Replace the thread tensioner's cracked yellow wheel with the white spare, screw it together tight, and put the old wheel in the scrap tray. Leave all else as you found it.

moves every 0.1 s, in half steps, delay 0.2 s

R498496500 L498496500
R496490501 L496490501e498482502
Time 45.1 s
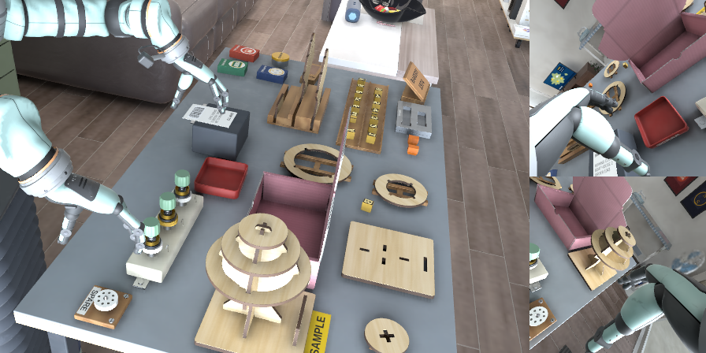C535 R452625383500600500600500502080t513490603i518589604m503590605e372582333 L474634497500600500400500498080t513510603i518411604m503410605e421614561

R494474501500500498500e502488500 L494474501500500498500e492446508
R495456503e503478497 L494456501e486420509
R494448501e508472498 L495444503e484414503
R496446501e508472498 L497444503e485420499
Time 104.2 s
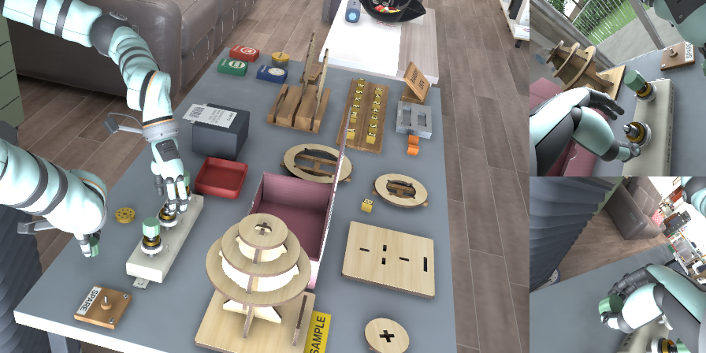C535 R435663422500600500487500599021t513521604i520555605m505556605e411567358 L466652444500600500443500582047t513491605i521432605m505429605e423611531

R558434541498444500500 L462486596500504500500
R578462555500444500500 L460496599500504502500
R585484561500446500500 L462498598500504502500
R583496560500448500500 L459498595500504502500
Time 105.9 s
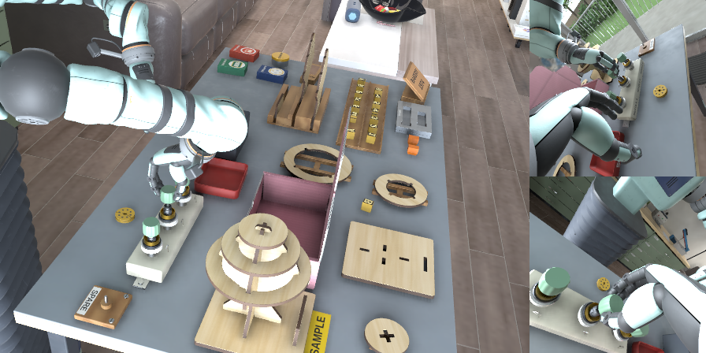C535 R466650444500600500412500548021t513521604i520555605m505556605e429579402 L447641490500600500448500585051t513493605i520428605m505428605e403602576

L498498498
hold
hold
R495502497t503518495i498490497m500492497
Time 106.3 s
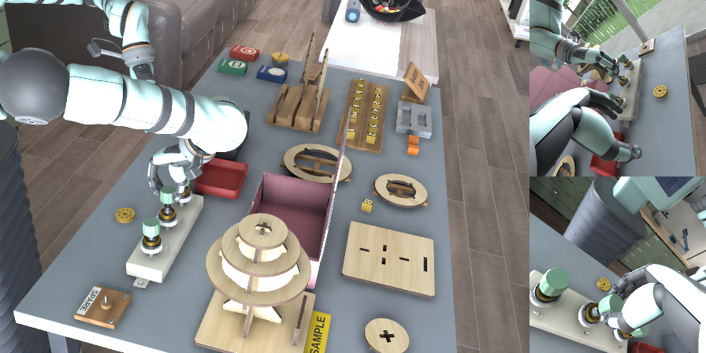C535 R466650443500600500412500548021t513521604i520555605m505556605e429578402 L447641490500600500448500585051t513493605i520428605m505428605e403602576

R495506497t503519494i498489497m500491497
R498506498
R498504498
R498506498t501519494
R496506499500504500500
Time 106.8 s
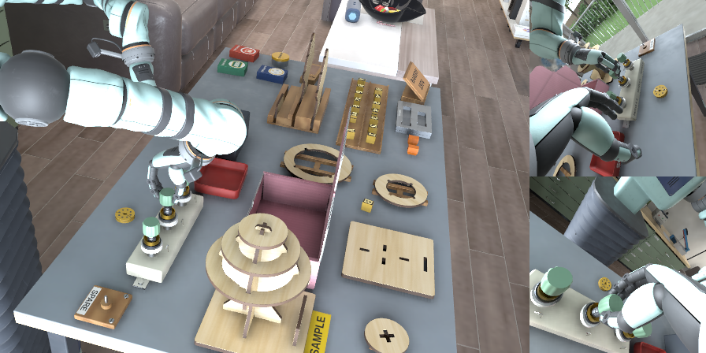C535 R465651443500600500412500548021t514522604i520555605m505556605e429579402 L447641490500600500448500585051t513493605i520428605m505428605e403602576

R496502499500524500500
R495500497500548498500
R497500497500574498500
R497500497502596500500
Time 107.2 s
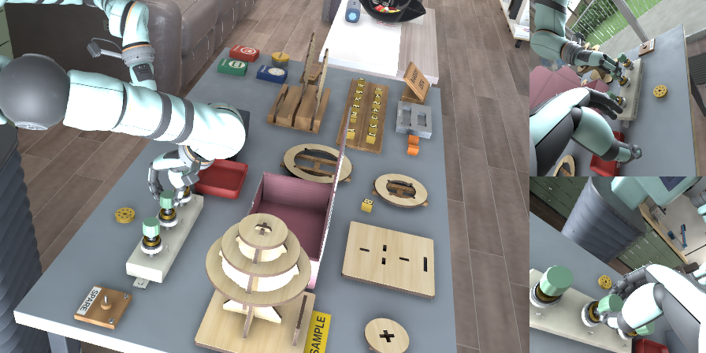C535 R465652443500600500416500555021t514521604i520555606m505555605e429580400 L447641490500600500448500585051t513493605i520428605m505428605e403602576

R497500497502606500500e474464418
R497498497502610500500
R497498497500610500500
R498500498500608502500
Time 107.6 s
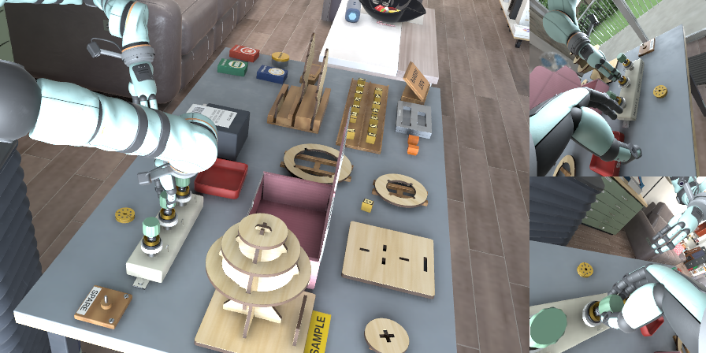C535 R465653443500600499468501595021t513522604i520554606m505556605e425573383 L447641490500600500448500585051t513493605i520428605m505428605e403602576

R496500501502608502500
R496500501502610500500
R496498499500610500500e490424631
R497498497498608498500e488452621
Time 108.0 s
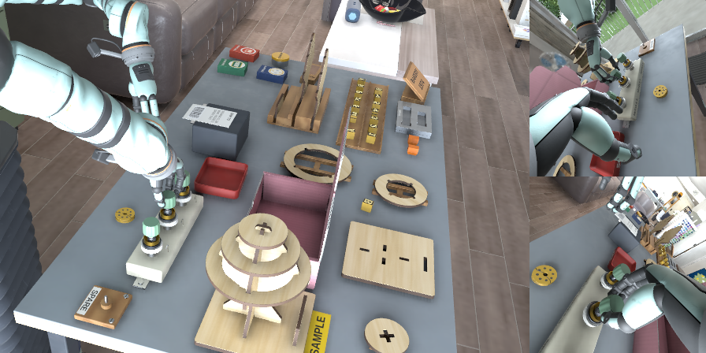C535 R465653443499600500547500588021t512522604i520554606m505556605e421557384 L447641490500600500448500585051t513493605i520428605m505428605e403602576

R497498495496610499500t505519494e488476613
R497498495498610500500e488490603
R497498495498608500500e496508575
R497498497498608500500e509528541
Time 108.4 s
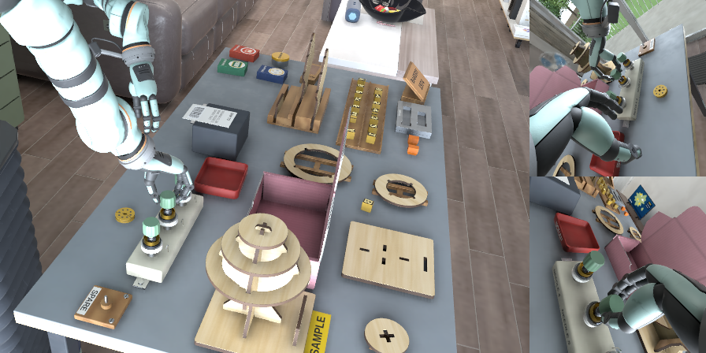C535 R466652444500600501597499524021t512522604i520554606m505556605e418545409 L447641490500600500448500585051t513493605i520428605m505428605e403602576

R497500497498610500500e522546516
R495500497498610502500e520550524
R495500495500608502500
R495498497500602500500
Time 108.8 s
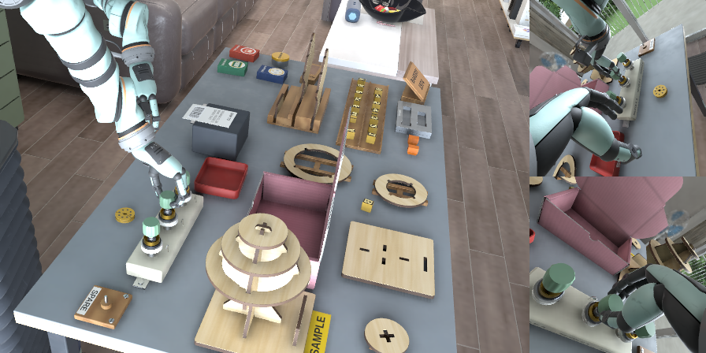C535 R466653443501600500583499445021t515521604i520555606m505555605e420550418 L447641490500600500448500585051t513493605i520428605m505428605e403602576

R496498499500584500500t499520494m500493497
R495500497500560500500
R495500497500532500500
Re500510510
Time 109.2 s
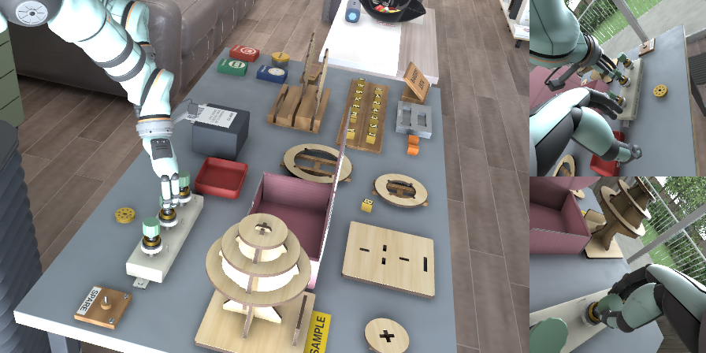C535 R466653443500600500523500403021t515521604i520555606m505555605e421558428 L447641490500600500448500585051t513493605i520428605m505428605e403602576

hold
hold
R495498497500502500500t500515496i498491497m500494498
R495498497500500500500t500505499i499497499m500498499
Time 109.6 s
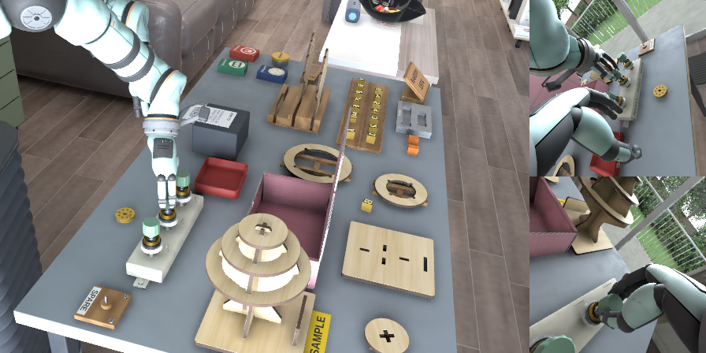C535 R466653443500600500509500400021t515521604i520555606m505555605e421560430 L447641490500600500448500585051t513493605i520428605m505428605e403602576

R495498497500478502500t500499500i500501500m500501500
R495498497502452502500t500499500i500501500m500501500e506486470
R497498497502424500500t499499500i500502500m500502500
R497498497500402500500t499498500i500502500m500503500
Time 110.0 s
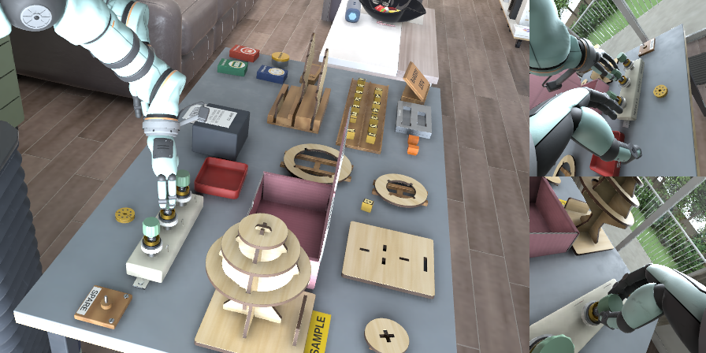C535 R466653443500600499514499401023t515520604i520556606m505556605e421559429 L447641490500600500448500585051t513493605i520428605m505428605e403602576

R496498499500392500500t499495500i500507500m500506500e504474434
R496498501502390500500t498496500e516500388
R498498498502390500500t498498500e518520365
R499496496502392500500t499501500i500501500
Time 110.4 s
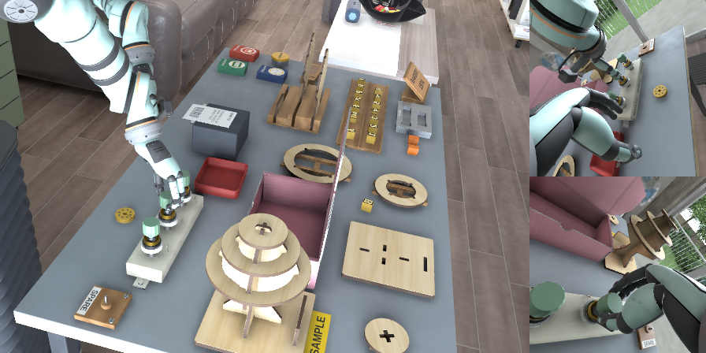C535 R465653443500600499573500432029t515517605i520559606m505559605e421553418 L447641490500600500448500585051t513493605i520428605m505428605e403602576

R497496497502392500500t499501500
R498496498502390500500
R498496498502390500500e487504439
R498496498500390500500 Le501508496
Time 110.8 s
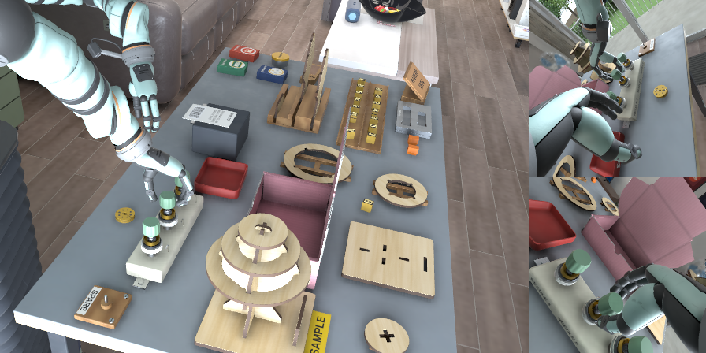C535 R465653443500600500600500508035t513516605i520563606m505563605e423556392 L447641490500600500448500585051t513493605i520428605m505428605e403602576

R498496500502390500500
R500496502502390500500e506484554
R500492502502390500500e513510542
R498494500500392502500e521546514
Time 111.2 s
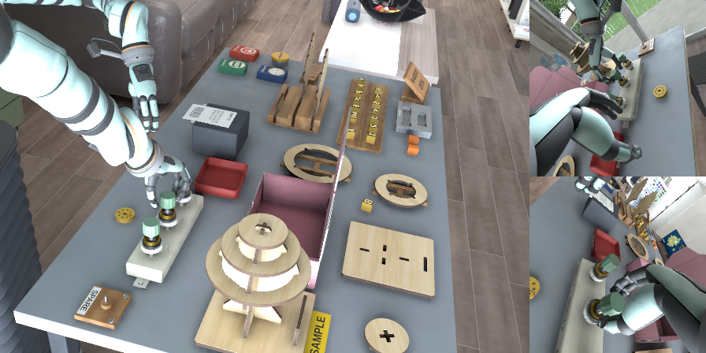C535 R465653443500600500561500579035t513516605i520563606m505563605e421554387 L447641490500600500448500585051t513493605i520428605m505428605e403603576

R497498497498392502500e527572500
R499498494498392500500e528582508 Le502500498
R499498494500394498500
R497498497500398500500t500503500i500496500m500498501e521570557
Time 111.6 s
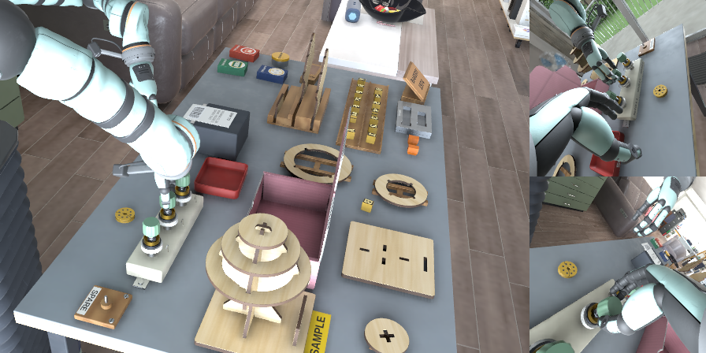C535 R465652444500600501482499598034t513516605i520563606m505563605e425562392 L447641490500600500448500585051t513493605i520428605m505428605e403603576

R496496501498414500500t500505500i500493500m500496501
R495498503498440500500t500505500m500495500
R494498501500468500500t500505500i500493500m500494500
R496496499t499500500i499497500m500494500
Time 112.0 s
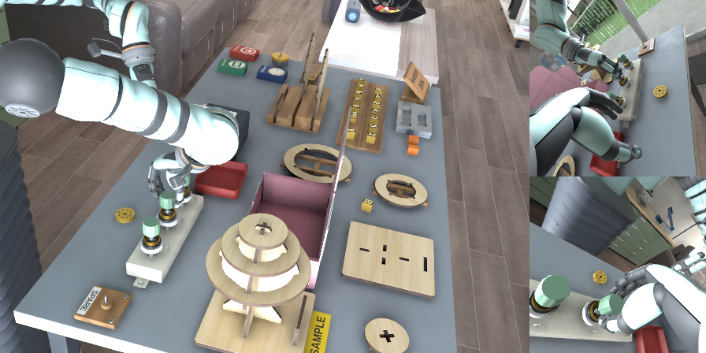C535 R466652443500600500420500560030t513518605i520560606m505561606e429575401 L447641490500600500448500585051t513493605i520428605m505428605e403603576

R495496497500498500500m500495500
Rt500505499i499495499m500498499
R498498498t501514497i499492498m500496498
R498498498500504500500t502517496i499491497m500494497
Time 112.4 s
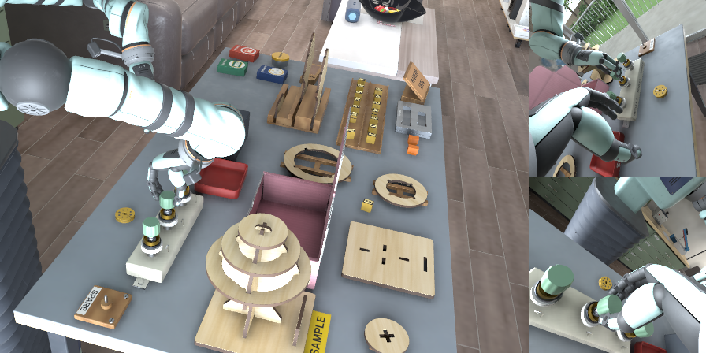C535 R465652443500600500412500548025t513518605i520556606m505556606e429577405 L447641490500600500448500585051t513493605i520428605m505428605e403603576

R498498498500524500500t501515496
R498496498500548500500t501515496i499491497m499493497
R497496497500574500500t501516496
R497498497500596500500i498490497
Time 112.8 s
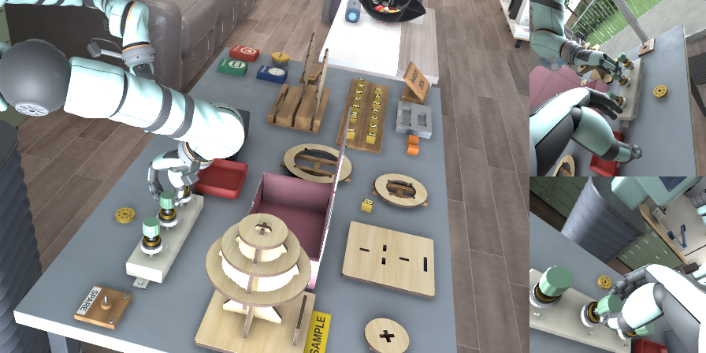C535 R465652443500600500416500555022t513521605i520555606m506555605e429576403 L447641490500600500448500585051t513493605i520428605m505428605e403603576

R497496497500606500500t503518495i498489497m500492497
R497496497500608500500t503520494m500491497e474448446 Le502504498
R498496498502610500500m500490496
R497496497502610500500
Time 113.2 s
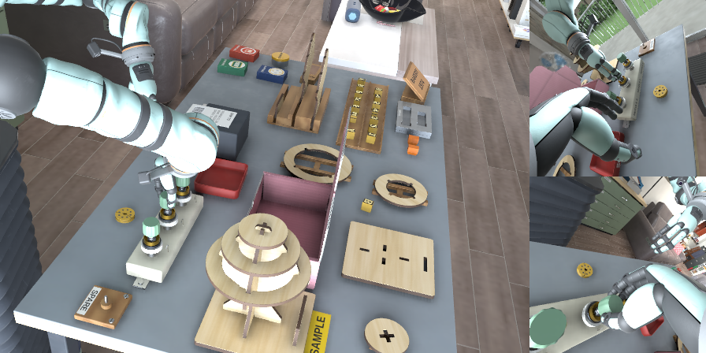C535 R465652443500600499468501595021t512521604i520555606m505556605e426568388 L447641490500600500448500585051t513493605i520428605m505428605e403603576

R496496499500608500500i498488496
R496496499500608500500
R496498499500608500500
R497496497498608498500e495462587
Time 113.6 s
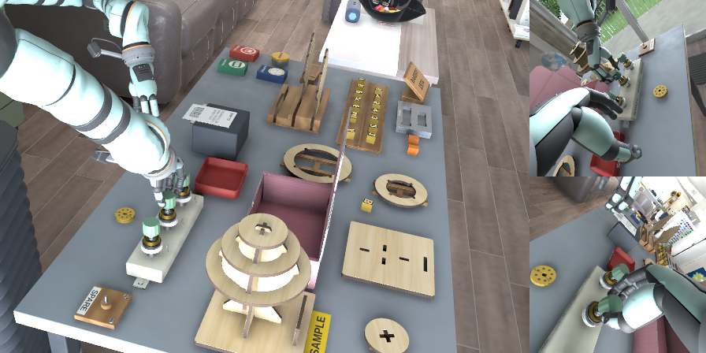C535 R465652443499600500548500588021t512522604i521555606m505556605e421555386 L447641490500600500448500585051t513493605i520428605m505428605e403603576

R497496497498608498500e499484572
R497496497498608500500e508510547
R497498497498608500500e516528533
R497498495498608500500e519540533
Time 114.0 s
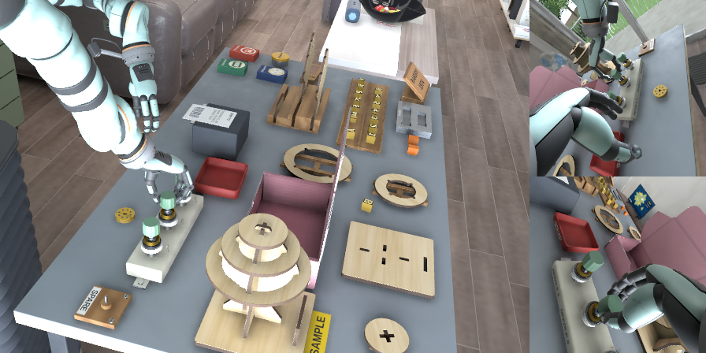C535 R466652443500600501597499524021t512522604i521554606m505556605e420548401 L447641490500600500448500585051t513493605i520428605m505428605e403603576

R495498495498608500500
R495498497498608500500e504524573
R495496497500608500500
R495498497500604500500
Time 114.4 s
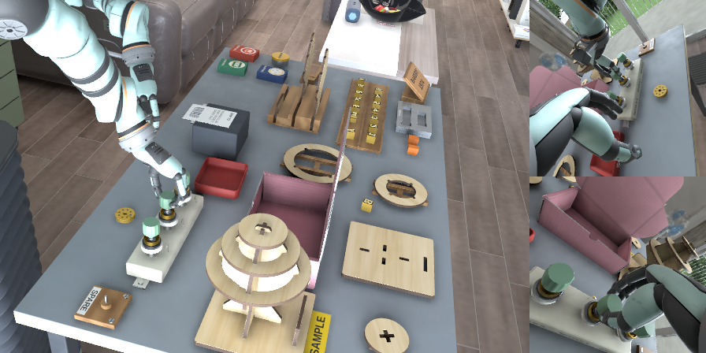C535 R466652443500600500584500445021t514521605i521554606m505555605e423554411 L447641490500600500448500585051t513493605i520428605m505428605e403603576

R495498497500584500500e493524563
R495498497500560500500t501515496i498491498m500494498e489516560
R495498497500534500500t500505499i499497499m500498499e489508541
R496496499500510500500t500499500i500501500m500501500
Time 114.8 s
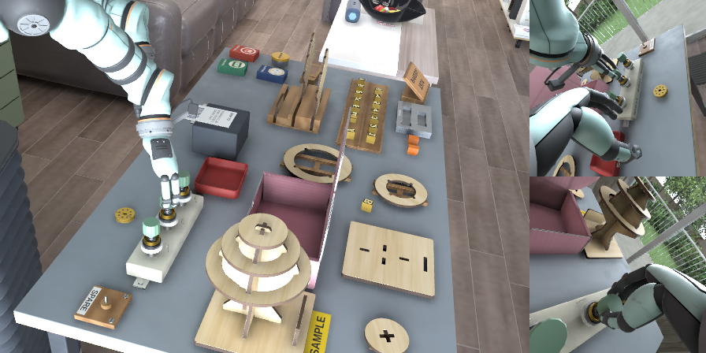C535 R466652443500600500523500403021t514521605i521554606m505554605e422559425 L447641490500600500448500585051t513493605i520428605m505428605e403603576

R495498497500480502500t500499500i500501500m500501500e505500487
R497498497500454500500t500498500i500501500m500501500
R497496497500424500500t500498500i500502500m500502500
R498496498500402500500t500495500i500507500m500506500e501468449
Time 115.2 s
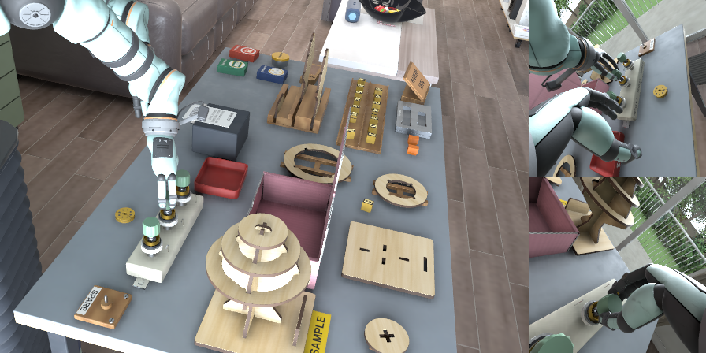C535 R465652443500600500515500401024t514519605i522556606m505556605e421559429 L447641490500600500448500585051t513493605i520428605m505428605e403603576

R496498499500394500500t499495500i499507500e507476427
R496500499502392502500t499498500i499504500m500504500e518504387
R498498498502392500500t499501500e519522361
R501496496502392498500
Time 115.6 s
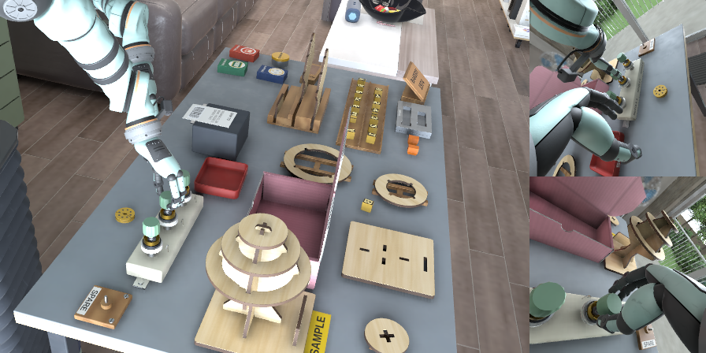C535 R465652443500600499573500432034t514515605i521562606m505561605e421552418 L447641490500600500448501585051t513493605i520428605m505428605e403603576

R501496496502392500500
R497498497502392500500e488516406
R498496498502392500500
R500496498500392500500
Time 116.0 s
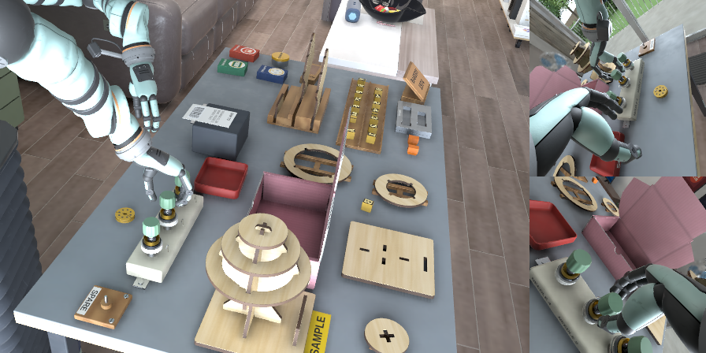C535 R465652443500600499600501508034t513515605i521563606m505562605e423557391 L447641490500600500448500585051t513493605i520428605m505428605e403603576

R502498500502392500500
R504496499502392500500e507482560
R502494500502392500500e513510542
R498498498500392502500e522546516
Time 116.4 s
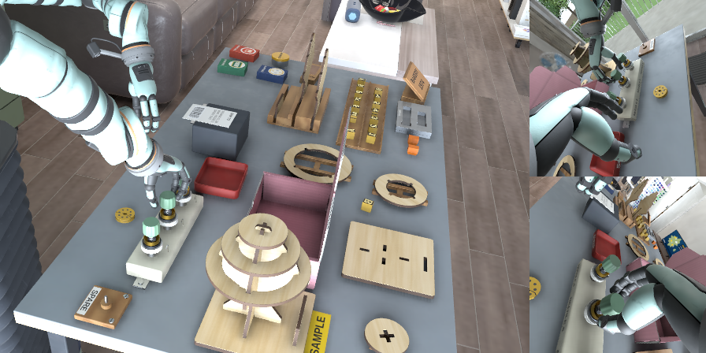C535 R465653443500600500561500579034t513516605i521563606m505562605e421554387 L447641490500600500448500585051t513493605i520428605m505428605e403603576

R498498498500392500500e527570502
R499498494498392500500e528584506 Le502504498
R499498494498392500500
R497500497498398500500t500504500i499495500m500497500e521570559
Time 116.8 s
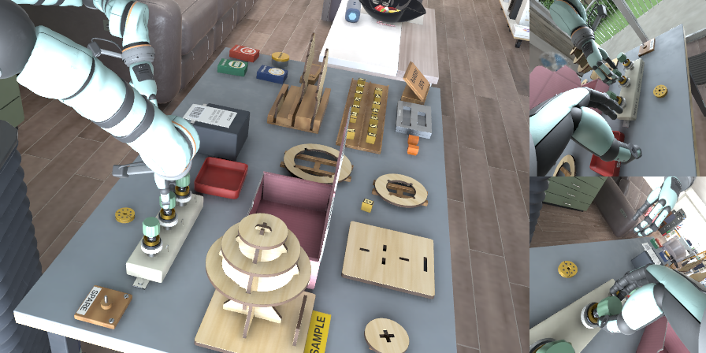C535 R465652444501600501482499598034t513516605i521563606m505562605e425561392 L447641490500600500448500585051t513493605i520428605m505428605e403603576

R497496503498416500500t500506500i499493500m500495500
R495496503498440500500t500506500i499492500m500495500
R494496501500468500500t500506500i500493499m500495500
Rt500501500i500498499m500495500
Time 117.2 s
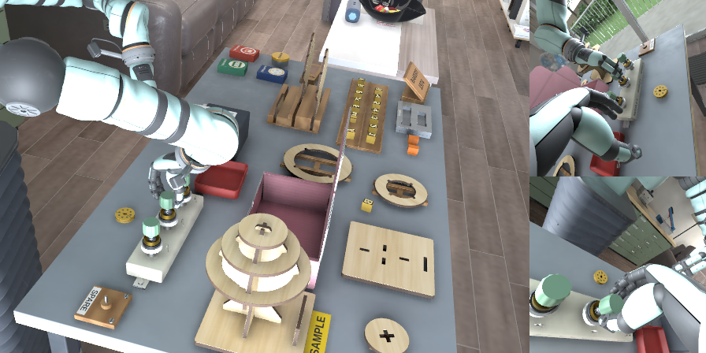C535 R466652443500600500420500560028t513519605i520559606m505560605e429575402 L447641490500600500448500585051t513493605i520428605m505428605e403604576

Rm500495500
Rt500507498i499495499m500499499
R498498498t501515496i499491498m500496498
Rt501521494i499488497m500493496
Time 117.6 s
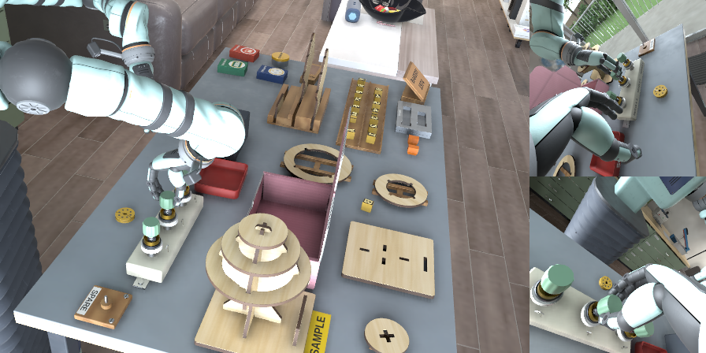C535 R465652443500600500412500548024t513519605i520556606m505556606e429577405 L447641490500600500448500585051t513493605i520428605m505428605e403604576

R498498498500512500500t501521493m500491496
R496498499500534500500t501521494i498488497
R495498497500560500500
R497498497500586500500t502521494
R498498498500602500500
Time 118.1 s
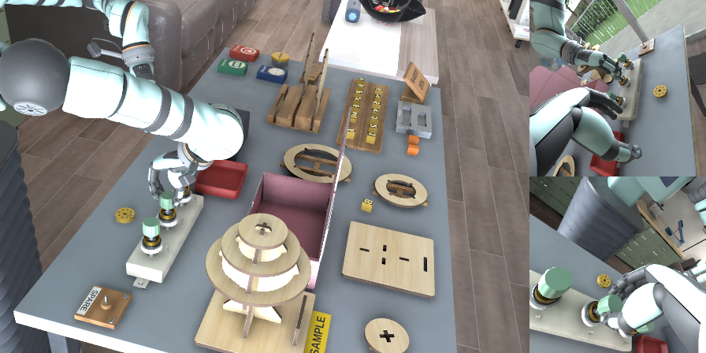C535 R465652443500600500419500558021t513521605i521555606m505556605e429575402 L447641490500600500448500585051t513493605i520428605m505428605e403604576

R498498498502608500500
R497496497502610500500t504521494
R497496497500610500500
R498498498500608500500
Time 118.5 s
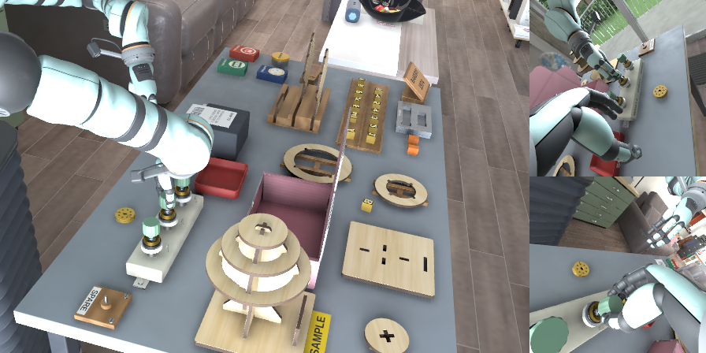C535 R465653443500600500478500597021t511521605i521554606m506556605e425567386 L447641490500600500448500585051t513493605i520428605m505428605e403604576

R498498498500608500500
R498498498500608500500t505520494i498488496
R497498497500608498500e494456583
R497496497498608498500e498478574
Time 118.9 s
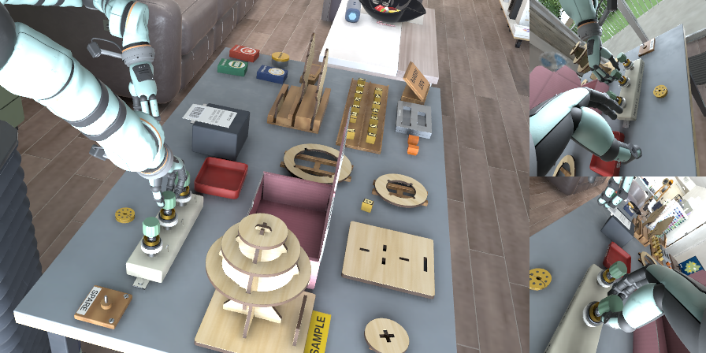C535 R465652443499600501557500582021t512522605i521555606m506557605e421554388 L447641490500600500448500585051t513493605i520428605m505428605e403604576

R497498497498608500500e506502554
R497498497498608500500e514524538
R497498497498608500500e521540528
R495498497498608500500e517538541
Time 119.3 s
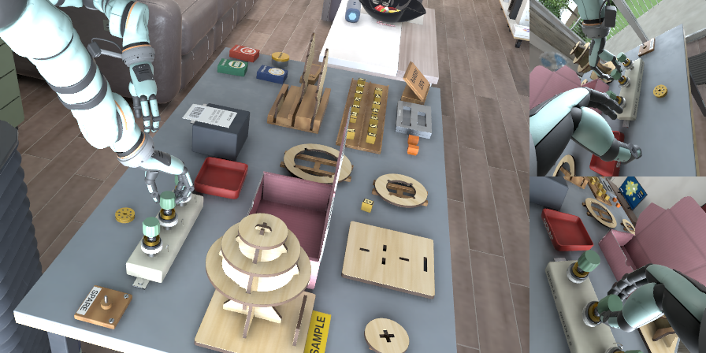C535 R466652443500600501599500514021t513522605i521555606m506556605e420549401 L447641490500600500448500585051t513493605i520428605m505428605e403604576

R495498497498608500500
R495498497498608500500
R495498497500608500500
R495498497500594500500e498530564
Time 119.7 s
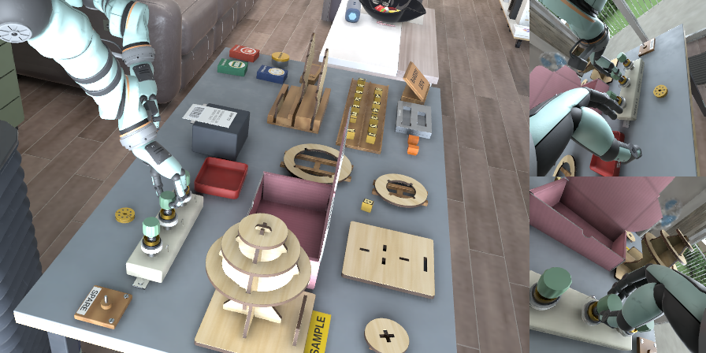C535 R466653443500600500577500436021t515521605i521555606m506555605e423555412 L447641490500600500448500585051t513493605i520428605m505428605e403604576

R495498495500572502500e489518564
R497498497500548502500t500511498i499494499m500496499e489514552
R496498499500522500500t500501500i500501500m500501500
R495498497500494500500t500499500i500501500m500501500
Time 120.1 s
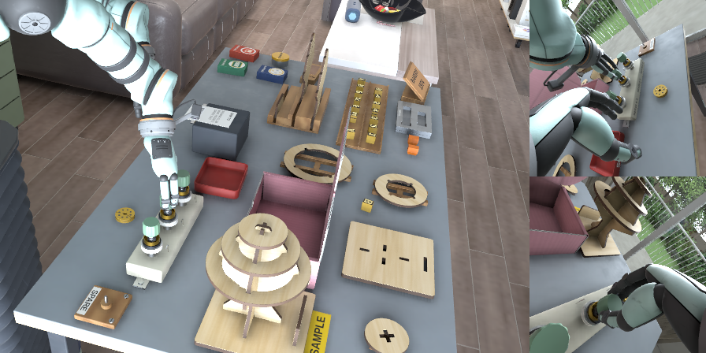C535 R466653443500600500518500402021t515521605i521555606m506555605e422559427 L447641490500600500448500585051t513493605i520428605m505428605e403604575

R495498497500468500500t501499500i500502500m500501500e504492481
R497498497500440500500t500499500i500502500m500502500
R499498496502412500500t500498500i500503500m500503500
R498498498502396500500t499495499i499507499m500506500
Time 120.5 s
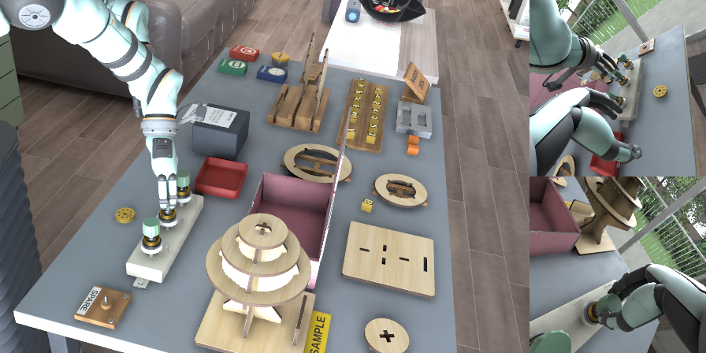C535 R465652443500600500519500402025t515519605i521557606m506557605e421559428 L447641490500600500448500585051t513493605i520428605m505428605e403604575

R496498499500392500500t498496499i499505499m500504500e511488412
R496498499500392500500t498498499e520516369
R500496498502392500500t498501500
R501496496502390500500
